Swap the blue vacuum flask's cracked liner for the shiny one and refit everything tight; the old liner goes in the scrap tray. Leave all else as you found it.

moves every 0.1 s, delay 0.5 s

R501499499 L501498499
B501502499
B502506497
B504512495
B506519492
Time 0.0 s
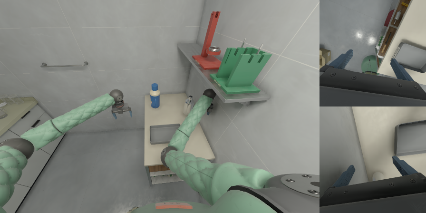C543 R590667400500600500402500481110e518658308 L428661389500600500598500519110e347608292

B508525489
B509530487
B511536485
B513540483
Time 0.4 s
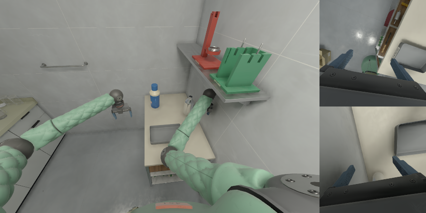C543 R589667401500600500402500481110e516658308 L427661389500600500598500519110e345608292

B515544482
B516548480
B517550478
B517552478
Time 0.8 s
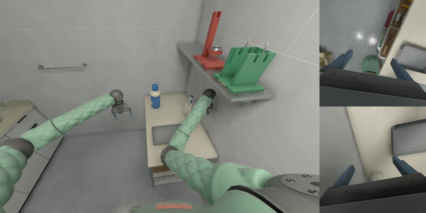C543 R589667401500600500402500481110e517658308 L428661389500600500598500519110e346608292

B518553478
B519556476
B518555476
B517554477
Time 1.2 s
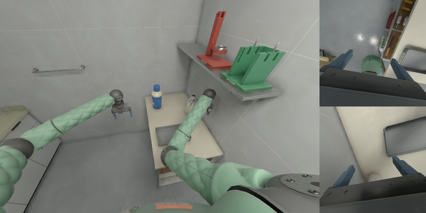C543 R590667401500600500402500481110e517658309 L428661389500600500598500519110e346608293

B518554477
B517550478
B516547480
B514544482
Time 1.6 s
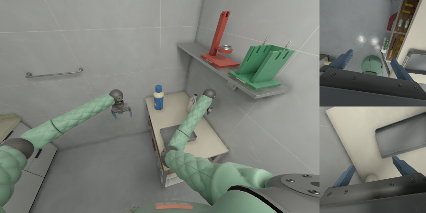C543 R590666401500600500402500481110e518658308 L428661389500600500598500519110e347608292

B513539483
B512535485
B510530487
B508525489
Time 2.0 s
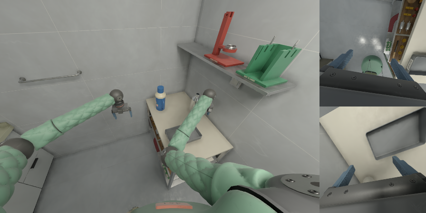C543 R590667401500600500402500481110e518658308 L428661389500600500598500519110e347608293

B506519492
B504513495
hold
B501502499
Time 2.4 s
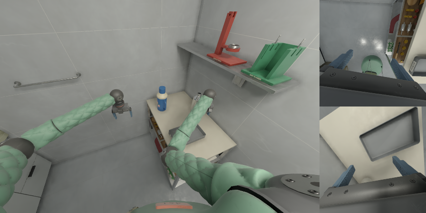C543 R591667400500600500402500481110e519658308 L429661389500600500598500519110e348608292

B503502499
B505503498
B508505497
B511507497
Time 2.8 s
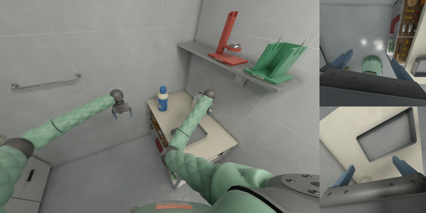C543 R591666400501600500402500481110e519658308 L429661389500600500598500519110e348608292

L499500500 B514508496
B517510495
B519512495
B521513494
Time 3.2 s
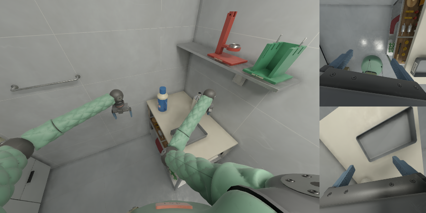C542 R589667401500600500402500481110e517658309 L427661390500600500598500519110e345608293

B522514493
B525515493
B526516493
B528517493
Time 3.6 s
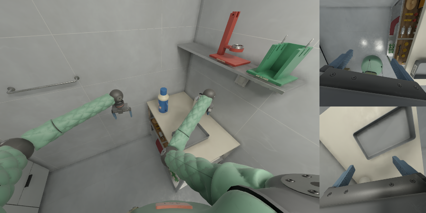C542 R590667401500600500402500481110e517658309 L428661390500600500598500519110e346608293

B529518492
B530519491
B530519491
B531519491
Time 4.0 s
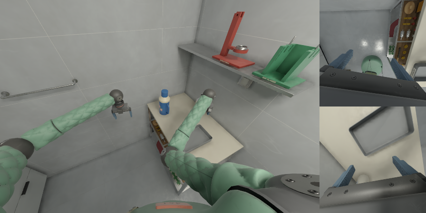C542 R590667401500600500402500481110e517658309 L428661390500600500598500519110e346608293

B531519492
B531519492
B530518491
B529517491
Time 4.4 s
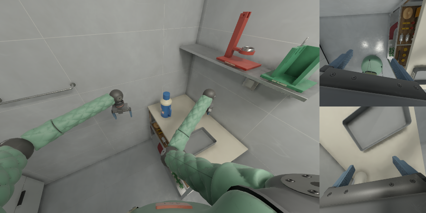C543 R590666401500600500402500481110e518658308 L428661389500600500598500519110e347608292

B529518492
B526517493
B525515493
B524514493
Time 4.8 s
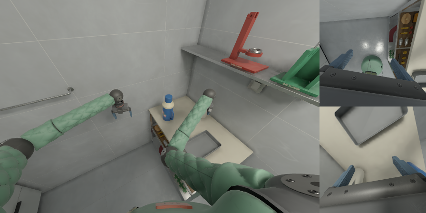C543 R590667400500600500402500481110e518658308 L428662389500600500598500519110e347608292

B521513494
B519512495
B517511495
B515509496
